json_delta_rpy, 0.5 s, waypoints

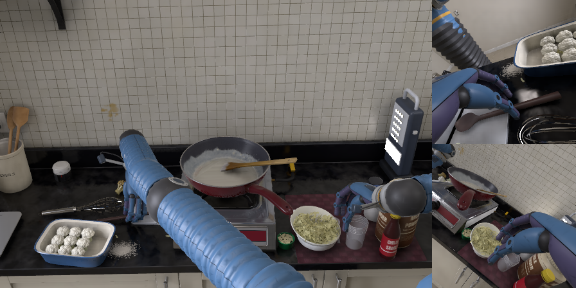R 540 89 193, 17 29 -94, 97 12 21, 35, tips 15 17 144, 23 66 142, 6 67 142, -11 67 137. L 772 718 28, -13 24 -96, 89 45 0, 28, tips 15 -19 144, 23 -63 142, 6 -62 142, -11 -64 138. Camera -429 408 1049, 85 1 -53, 0 -100 -3

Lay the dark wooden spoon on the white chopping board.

{"right": {"position": {"x": -0.3, "y": 0.3, "z": 0.8}, "rotation": {"roll": -0.3, "pitch": -0.4, "yaw": 0.0}, "thumb": {"thumb_x": 0.2, "thumb_y": 0.5, "thumb_z": 0.0}, "index": {"index_x": -0.1, "index_y": 0.5, "index_z": 0.3}, "middle": {"middle_x": 0.0, "middle_y": 0.1, "middle_z": 0.0}, "ring": {"ring_x": 0.0, "ring_y": 0.1, "ring_z": 0.0}}, "left": {"position": {"x": -10.4, "y": -4.3, "z": 20.5}, "rotation": {"roll": 0.2, "pitch": -0.1, "yaw": -0.1}, "thumb": {"thumb_x": 0.7, "thumb_y": -0.3, "thumb_z": 0.1}, "index": {"index_x": 0.1, "index_y": 0.0, "index_z": -0.1}, "middle": {"middle_x": 0.0, "middle_y": -0.4, "middle_z": 0.2}, "ring": {"ring_x": 0.0, "ring_y": 0.3, "ring_z": -0.7}}}
